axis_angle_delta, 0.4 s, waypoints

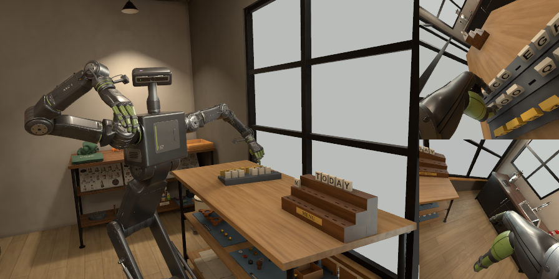R 302 -385 467, 0 0 -100, 100 0 0, 96, tips 15 -12 123, 21 106 124, 4 106 125, -13 107 122, -28 104 102. L 179 726 103, 21 15 -97, -77 63 -7, 19, tips 15 -23 124, 15 -71 126, 6 -44 74, -10 -40 66, -22 -39 59. Base. Camera 1147 -1007 566, -61 78 -15, 79 61 -6

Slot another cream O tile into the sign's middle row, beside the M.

right position: 0.0 0.0 0.0
left position: -0.1 0.1 -0.6; rotation: 0.78 0.34 0.53 0.3; gripper: 1.9; thumb: 0.0 -0.1 0.0; index: 0.0 0.0 0.0; middle: 0.0 0.0 0.0; little: 0.0 0.0 0.0
base: 0.0 0.0 0.0
